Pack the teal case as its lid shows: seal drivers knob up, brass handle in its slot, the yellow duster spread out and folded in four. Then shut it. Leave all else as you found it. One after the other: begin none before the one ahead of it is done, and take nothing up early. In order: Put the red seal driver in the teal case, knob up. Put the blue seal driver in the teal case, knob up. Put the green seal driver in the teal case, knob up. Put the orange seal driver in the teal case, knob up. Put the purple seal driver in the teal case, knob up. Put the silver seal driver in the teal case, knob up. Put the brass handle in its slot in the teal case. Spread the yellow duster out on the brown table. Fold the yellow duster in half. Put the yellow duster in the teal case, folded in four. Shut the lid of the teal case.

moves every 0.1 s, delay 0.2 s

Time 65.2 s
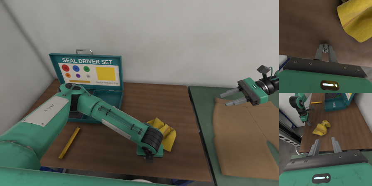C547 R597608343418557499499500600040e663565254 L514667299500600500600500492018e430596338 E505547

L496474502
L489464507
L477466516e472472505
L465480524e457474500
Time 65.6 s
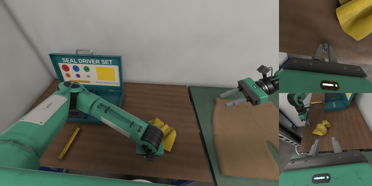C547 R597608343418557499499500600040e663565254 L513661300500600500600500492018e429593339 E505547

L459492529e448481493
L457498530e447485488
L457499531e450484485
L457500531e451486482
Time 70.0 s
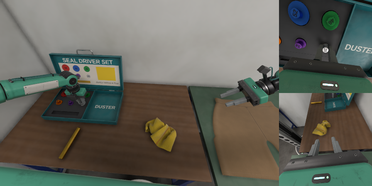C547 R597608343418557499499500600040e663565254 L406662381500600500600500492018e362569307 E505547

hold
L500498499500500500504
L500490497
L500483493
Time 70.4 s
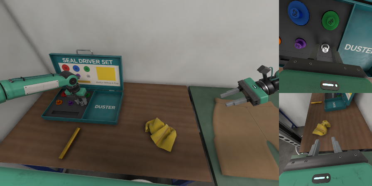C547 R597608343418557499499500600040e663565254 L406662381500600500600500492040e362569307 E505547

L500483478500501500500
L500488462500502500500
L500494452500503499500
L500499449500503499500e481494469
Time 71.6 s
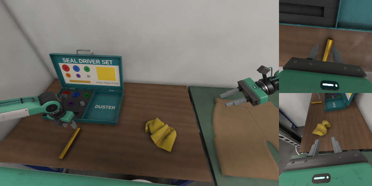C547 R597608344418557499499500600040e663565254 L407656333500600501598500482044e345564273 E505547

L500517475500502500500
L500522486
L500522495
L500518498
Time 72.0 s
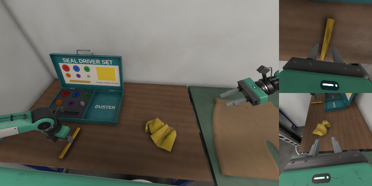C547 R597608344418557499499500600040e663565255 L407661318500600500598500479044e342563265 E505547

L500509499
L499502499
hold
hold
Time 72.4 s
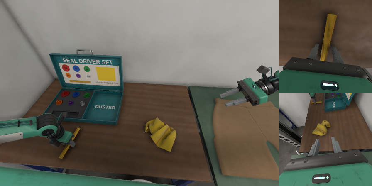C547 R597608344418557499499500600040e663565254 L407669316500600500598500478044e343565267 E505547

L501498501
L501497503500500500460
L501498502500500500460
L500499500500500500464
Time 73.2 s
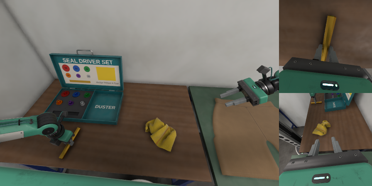C547 R597608344418557499499500600040e663565254 L407668317500600500598500478022e343565268 E505547

L499466502500503499500
L496457506500507499500
L491467514501515500500
L487483522501522500500
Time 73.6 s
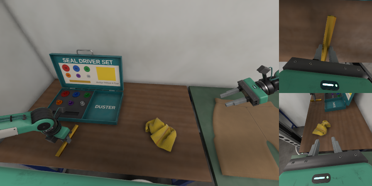C547 R597608344418557499499500600040e663565254 L407658318501600499597499475022e343563264 E505547

L485494526500524500500
L484497527500525500500
L484498525501525500500
L485498524501525500500
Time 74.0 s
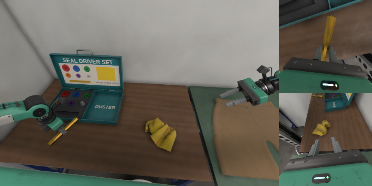C547 R597608344418557499499500600040e663565254 L401652328501600499584499445022e342562263 E505547

L485498523501525501500e502499514
L484498524501525501500e503498515
L485498526501525500500
L485498525500524500500
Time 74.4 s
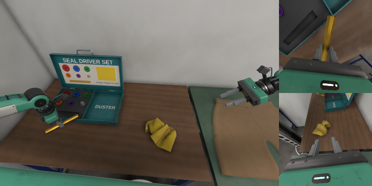C547 R597608344418557499499500600040e663565254 L394652339500600500557500417022e343562267 E505547

L485498524500524500500
L484498524501525500500
L485498523501524500500
L487498521501522500500
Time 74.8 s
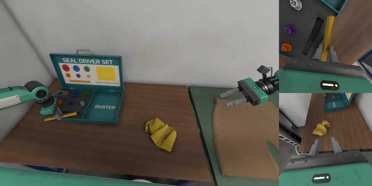C547 R597608343418557499499500600040e663565254 L387652350500600499522499402022e345562273 E505547

L491503515501516500500
L495507508500509500500
L498505501
L500500499
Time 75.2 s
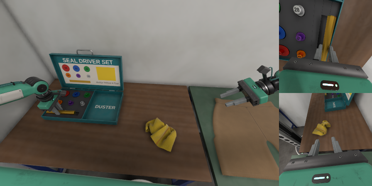C547 R597608343418557499499500600040e664565254 L382654359500600500494500400022e346563278 E505547

hold
hold
hold
hold
L501497499
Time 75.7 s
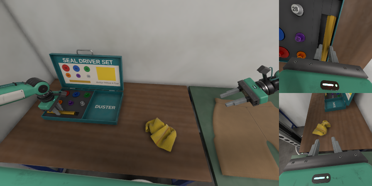C547 R597608343418557499499500600040e664565254 L382656359500600500492500400022e347564279 E505547

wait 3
L501501503
L501505508
L501508509
L500507508e505501512
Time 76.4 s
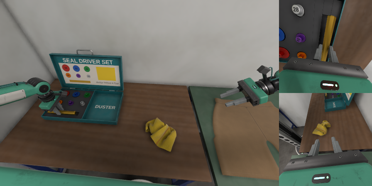C547 R597608343418557499499500600040e664565254 L382657360500600500492500400022e347564280 E505547

L500506503e504501509
L500505500e503500507
L500505499e502502504
L500503500e502503504
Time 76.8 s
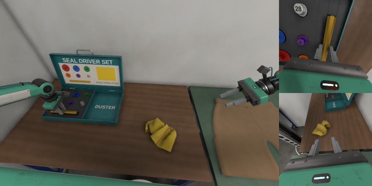C547 R597608343418557499499500600040e664565254 L382661363500600499492499400022e349565284 E505547

L500502499e501501502
Le501501502
L501498498
hold
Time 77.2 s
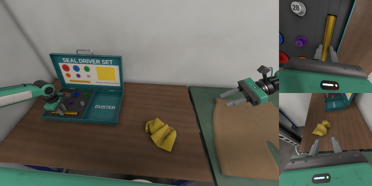C547 R597608343418557499499500600040e663564254 L382663363500600500492500400022e349565286 E505547

L500499499500500500514
hold
hold
L500500499
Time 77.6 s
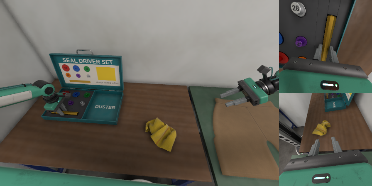C547 R597608343418557499499500600040e663565254 L382663363500600500492500400023e349565286 E505547

L500498499
L500489499
L502479498501501500500
L511471496501504500500
L522469494500507500496
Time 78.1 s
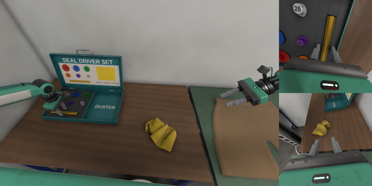C547 R597608343418557499499500600040e663565254 L382660363500600500492500400036e349565285 E505547

L536478491499512500500
L548492489500517500500e507498516
L553498488500519500500e509499520
L553498488500518500500e512501524
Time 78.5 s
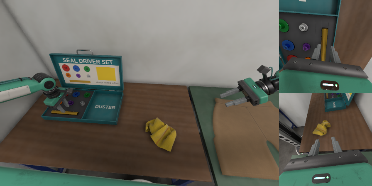C547 R597608344418557499499500600040e663565254 L395650361500600500478500403032e348563284 E505547

L552499487500518500500e514502526
L553498488500518499500
L553498488500518499500
L553498488500519500500
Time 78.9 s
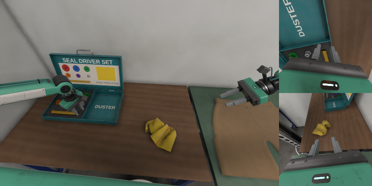C547 R597608343418557499499500600040e663565254 L418650355500600500451500413032e353563293 E505547

L552498488500519500500
L552498488500518500500e527503534
L552498487500518499500e531500535
L552498488500518499500
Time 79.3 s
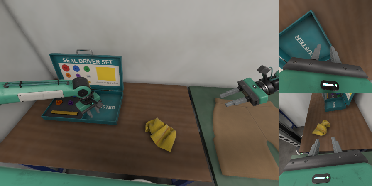C547 R597608343418557499499500600040e663565254 L441649350500600500428500430032e361565306 E505547

L552498488500518500500
L552499488500518500500
L552498488500518499500
L552498487500518499500e546503529
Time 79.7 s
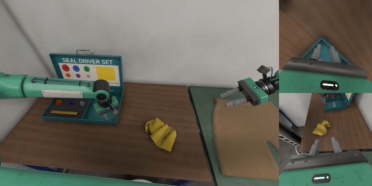C547 R597608343418557499499500600040e663565254 L462648346500600500414500450032e375566321 E505547

L552498487500518500500e549501528
L551498488500518500500
L551499488500518499500
L550501488500518499500
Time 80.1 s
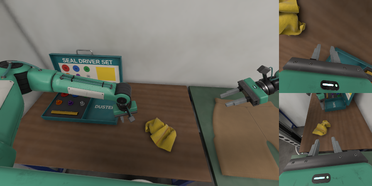C547 R597608343418557499499500600040e663565254 L485648341500600500403500475032e395567334 E505547

L542513490500515500500
L532525492500512500500
L517528495500507499500
L504522498e509510500
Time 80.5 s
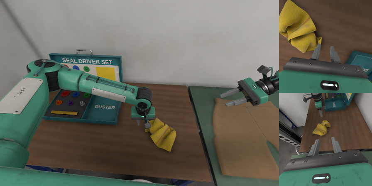C547 R597608343418557499499500600040e663564254 L508652336499600500400499504032e416571342 E505547

L498512499e504503500
Le501501500
hold
hold
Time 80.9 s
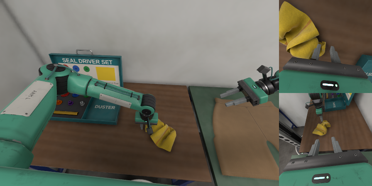C547 R597608343418557499499500600040e663564254 L511660335500600500400500508032e422576342 E505547

hold
L499499499
L498499499
hold
hold
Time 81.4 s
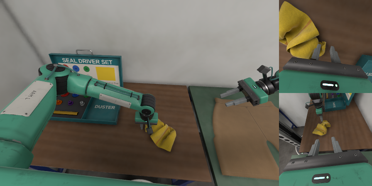C547 R597608343418557499499500600040e663564254 L511660335500600500400500508032e422576342 E505547

hold
L499505499
L499511499
L499515499
L499517499
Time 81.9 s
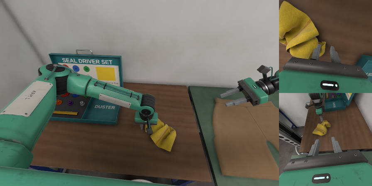C547 R597608343418557499499500600040e663564254 L511661335500600500400500508032e422576342 E505547

L499515499
L498512499500500500468
hold
L499501499
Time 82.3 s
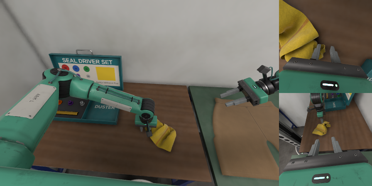C547 R597608343418557499499500600040e663564254 L511668335500600500400500508032e423580341 E505547

hold
L499498499
L499489500501499500500
L499477500500497500500
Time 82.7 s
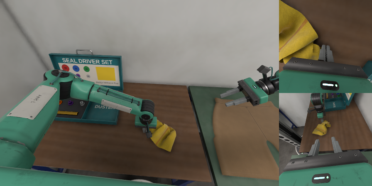C547 R597608343418557499499500600040e663565254 L511669335500600500400500508002e423581341 E505547

L500463500500492500500
L501453501500485500500
L501451502500477500500
L501454503500472500500e496479502
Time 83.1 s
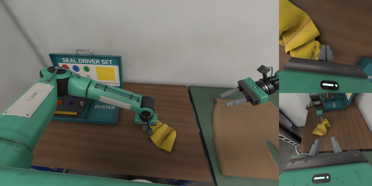C547 R597608343418557499499500600040e663564254 L511660335500600500400500502002e421577342 E505547

L501456504500471500500e499479502
L502456504500471500500e500480502
L502457504499471500500e500481501
Re500500503 L501457504499471500500e500479501
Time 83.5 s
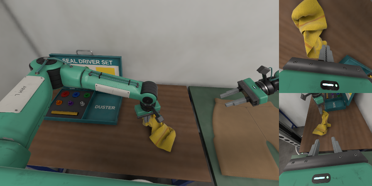C547 R597608343418557499499500600040e663565254 L512640337500600500407500463002e419568343 E505547

Re500504501 L501457504500470500500e501478501
R497499499 L501457503500470500500e501478500
R489499500 L502455504500470500500
R478504500 L501457503500471500500
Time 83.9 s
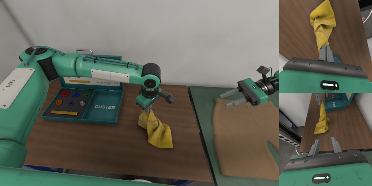C547 R597608343418557499499500600040e663564254 L513624339500600500428500430002e419558343 E505547

R464507501 L501456504500471500500
R452510502e495503520 L501457504500470500500
R447511502 L501458504500470500500
R446511502 L501457503500471500500
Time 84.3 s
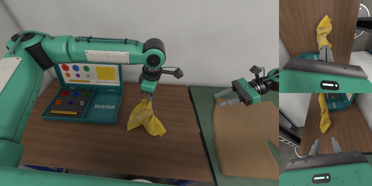C547 R588609344418557499499500600040e662565257 L514601341500600500471500404002e419546343 E505547

R446512502 L501457503499471500500
R446511502 L501456504500471500500
R447511502e486508533 L501458504500471500500e505472493
R450510502 L501460503500473500500
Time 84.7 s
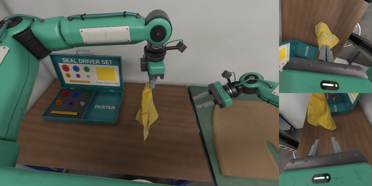C547 R565615345418557499499500600040e659569268 L515583343500600500516500401002e421536341 E505547

R461507501 L501468501500479500500
R475504500 L500479501500486500500
R488502500 L499489500500492500500
R496500499
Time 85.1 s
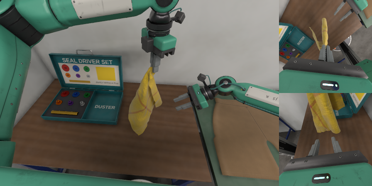C547 R544620346418557499498500600040e653572281 L516566344500600500553500415002e423525338 E505547

R499499499
hold
hold
hold
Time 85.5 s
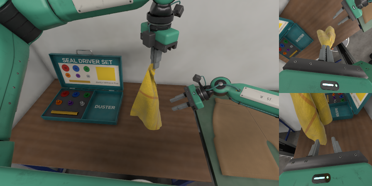C547 R541621346418557499499500600040e651573282 L516564345500600500559500419002e423523337 E505547

hold
hold
hold
L498500499
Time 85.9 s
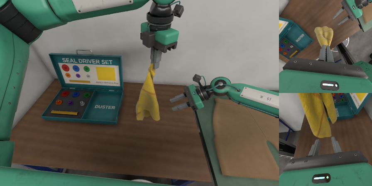C547 R541621346418557499499500600040e652573282 L516564345500600500558500419002e423523337 E505547

hold
hold
hold
hold
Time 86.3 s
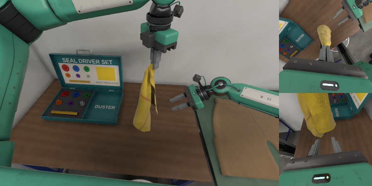C547 R541621346418557499499500600040e652573282 L516564345500600500558500419002e423523337 E505547

hold
hold
hold
hold
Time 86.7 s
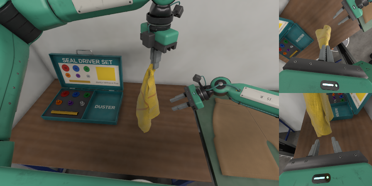C547 R541621346418557499499500600040e652573282 L516564345500600500558500419002e423523337 E505547

hold
hold
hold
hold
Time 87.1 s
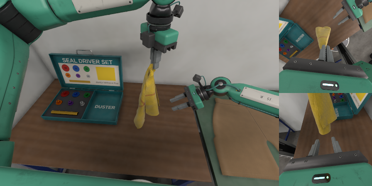C547 R541621346418557499499500600040e652573282 L516564345500600500558500419002e423523337 E505547

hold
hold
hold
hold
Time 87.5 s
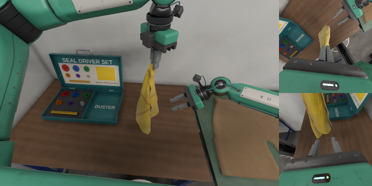C547 R541621346418557499499500600040e652573282 L516564345500600500558500419002e423523337 E505547

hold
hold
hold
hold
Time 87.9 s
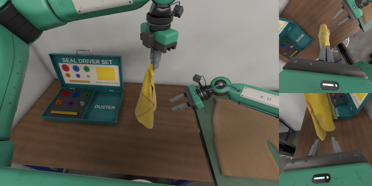C547 R541621346418557499499500600040e652573282 L516564345500600500558500419002e423523337 E505547

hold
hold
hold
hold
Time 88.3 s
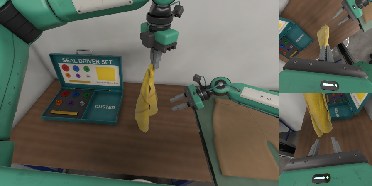C547 R541621346418557499499500600040e652573282 L516564345500600500558500419002e423523337 E505547

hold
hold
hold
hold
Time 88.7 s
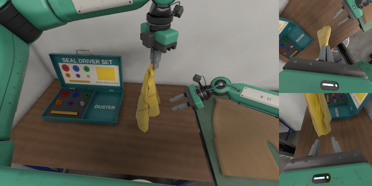C547 R541621346418557499499500600040e652573282 L516564345500600500558500419002e423523337 E505547

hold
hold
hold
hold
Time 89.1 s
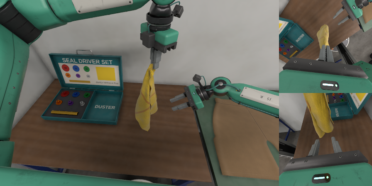C547 R541621346418557499499500600040e652573282 L516564345500600500558500419002e423523337 E505547

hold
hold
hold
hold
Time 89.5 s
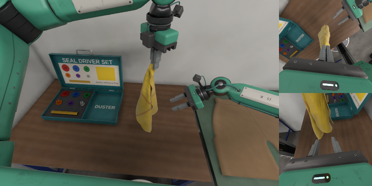C547 R541621346418557499499500600040e652573282 L516564345500600500558500419002e423523337 E505547

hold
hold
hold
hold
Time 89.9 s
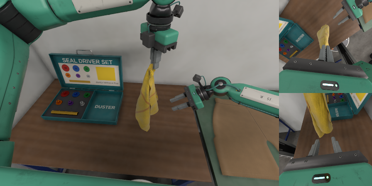C547 R541621346418557499499500600040e652573282 L516564345500600500558500419002e423523337 E505547

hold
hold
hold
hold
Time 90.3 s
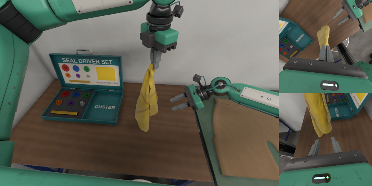C547 R541621346418557499499500600040e652573282 L516564345500600500558500419002e423523337 E505547

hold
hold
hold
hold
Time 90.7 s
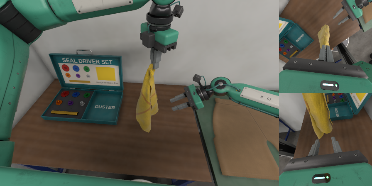C547 R541621346418557499499500600040e652573282 L516564345500600500558500419002e423523337 E505547

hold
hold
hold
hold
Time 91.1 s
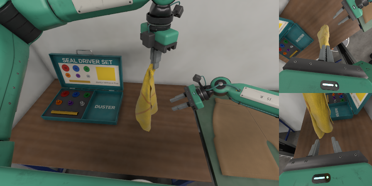C547 R541621346418557499499500600040e652573282 L516564345500600500558500419002e423523337 E505547

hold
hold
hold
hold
